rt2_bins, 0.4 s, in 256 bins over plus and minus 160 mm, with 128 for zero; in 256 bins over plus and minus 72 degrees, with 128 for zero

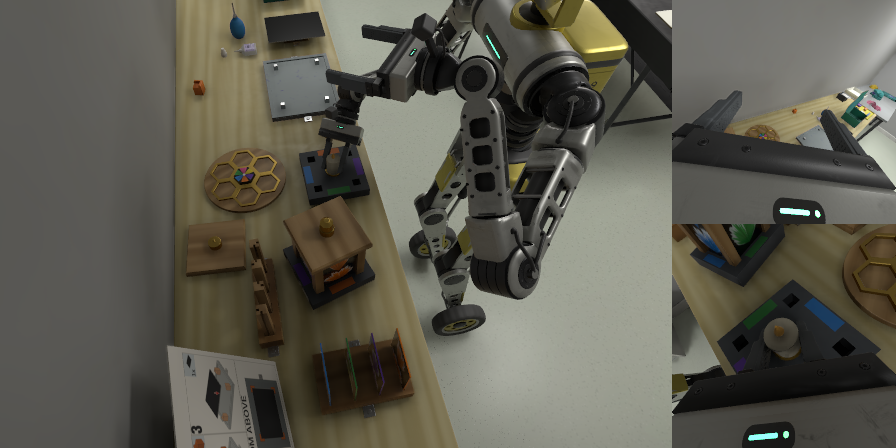R 432 -60 52, 37 67 -64, 88 -48 0, 35. L 420 107 526, 77 -63 -15, -62 -78 6, 110. Base. Camera 543 708 972, -8 -53 -84, -99 16 -1

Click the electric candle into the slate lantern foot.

0 127 127 132 128 128 128 196 128 128 128 128 128 128 0 128 128 128
